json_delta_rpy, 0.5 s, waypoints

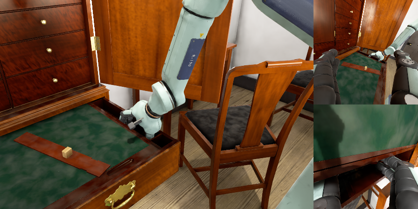R 716 -145 752, 60 0 -80, 80 0 60, 56, tips 0 -40 176, 15 39 178, -15 39 178. L 672 330 1051, 38 -92 -7, -88 -38 30, 152, tips 0 92 177, 15 -91 178, -15 -91 178. Camera 114 333 1305, 62 -61 -49, -70 -71 1

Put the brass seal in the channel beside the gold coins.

{"right": {"position": {"x": -0.2, "y": 0.0, "z": -10.3}, "rotation": {"roll": 0.1, "pitch": 0.0, "yaw": 0.0}, "grip": 0.28, "thumb": {"thumb_x": 0.0, "thumb_y": -1.0, "thumb_z": 0.0}, "index": {"index_x": 0.0, "index_y": -1.0, "index_z": 0.0}, "middle": {"middle_x": 0.0, "middle_y": -1.0, "middle_z": 0.0}}, "left": {"position": {"x": -0.2, "y": -0.1, "z": 0.3}}}
